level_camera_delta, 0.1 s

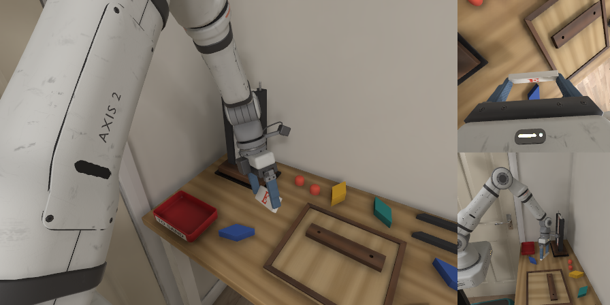R 54 442 480, 19 95 -27, 37 -32 -87, 93. Base. Camera 526, -5 54 84, 100 8 0

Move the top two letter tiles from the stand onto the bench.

R500503501512509478490 B500500500
